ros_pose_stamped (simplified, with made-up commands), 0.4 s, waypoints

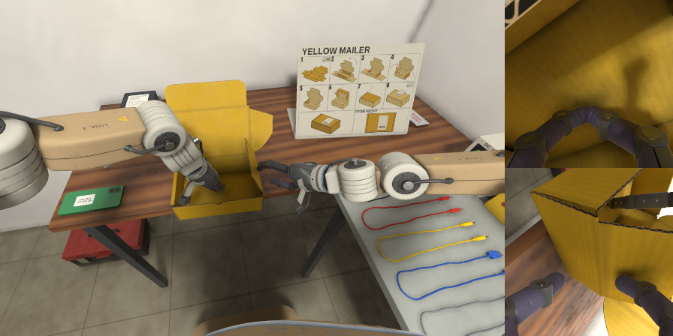R 452 -132 940, 61 58 -54, 16 58 80, 47, tips 0 -31 146, 0 33 146. L 484 24 878, 26 -18 -95, 53 85 -1, 0, tips 0 4 144, 0 -5 145. Base. Camera 92 -17 1413, 64 -12 -76, -19 -98 0
right_pose: {position: {x: 0.4520, y: -0.1316, z: 0.9396}, orientation: {x: 0.216, y: 0.851, z: 0.406, w: 0.253}}
right_gripper: {position: 0.0474}
right_thumb: {thumb_x: 0.0000, thumb_y: -0.0309, thumb_z: 0.1459}
right_index: {index_x: 0.0000, index_y: 0.0331, index_z: 0.1458}
left_pose: {position: {x: 0.4841, y: 0.0238, z: 0.8777}, orientation: {x: 0.273, y: 0.949, z: -0.050, w: 0.151}}
left_gripper: {position: 0.0000}
left_thumb: {thumb_x: 0.0000, thumb_y: 0.0043, thumb_z: 0.1441}
left_index: {index_x: 0.0000, index_y: -0.0049, index_z: 0.1452}
base: {forward: 0.0000, left: 0.0000, turn_left: 0.000}

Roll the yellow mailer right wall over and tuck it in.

right_pose: {position: {x: 0.4663, y: -0.1101, z: 0.9457}, orientation: {x: 0.249, y: 0.852, z: 0.372, w: 0.271}}
right_gripper: {position: 0.0476}
right_index: {index_x: 0.0000, index_y: 0.0334, index_z: 0.1468}
left_pose: {position: {x: 0.4806, y: 0.0252, z: 0.8653}, orientation: {x: 0.273, y: 0.950, z: -0.051, w: 0.144}}
left_thumb: {thumb_x: 0.0000, thumb_y: -0.0248, thumb_z: 0.1244}
left_index: {index_x: 0.0000, index_y: 0.0368, index_z: 0.1115}
base: {forward: -0.0002, left: 0.0000, turn_left: 0.000}
